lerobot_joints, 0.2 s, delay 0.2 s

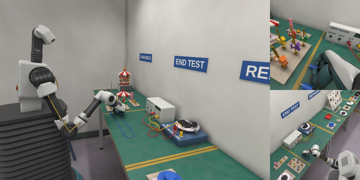R joints 20 14 121 22 -87 33, 526 -221 801, 10 42 -90, 97 -24 0, 2, tips 18 33 106, 18 58 108, 7 44 69, -10 40 62, -21 40 56. Torso joints 225. Base. Camera -52 -1199 1281, 58 78 -25, 81 -59 3
{"j1.pos": 19.8, "j2.pos": 13.6, "j3.pos": 120.8, "j4.pos": 22.5, "j5.pos": -87.3, "j6.pos": 33.3, "grip.pos": 3, "thumb_x.pos": 18.0, "thumb_y.pos": 33.4, "thumb_z.pos": 106.1, "index_x.pos": 18.3, "index_y.pos": 57.7, "index_z.pos": 108.0, "middle_x.pos": 6.6, "middle_y.pos": 44.0, "middle_z.pos": 69.4, "ring_x.pos": -9.5, "ring_y.pos": 39.9, "ring_z.pos": 61.8, "little_x.pos": -20.8, "little_y.pos": 39.8, "little_z.pos": 55.7, "t1.pos": 224.5, "forward.pos": 0.0, "left.pos": 0.0, "turn_left.pos": 0.0}

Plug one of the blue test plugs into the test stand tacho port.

{"j1.pos": 20.8, "j2.pos": 14.0, "j3.pos": 121.8, "j4.pos": 23.0, "j5.pos": -89.1, "j6.pos": 34.1, "grip.pos": 0, "thumb_x.pos": 18.0, "thumb_y.pos": 34.3, "thumb_z.pos": 105.9, "index_x.pos": 18.7, "index_y.pos": 54.8, "index_z.pos": 106.3, "middle_x.pos": 6.6, "middle_y.pos": 44.0, "middle_z.pos": 67.6, "ring_x.pos": -9.5, "ring_y.pos": 40.9, "ring_z.pos": 59.8, "little_x.pos": -20.8, "little_y.pos": 40.8, "little_z.pos": 53.7, "t1.pos": 224.6, "forward.pos": 0.0, "left.pos": 0.0, "turn_left.pos": 0.0}
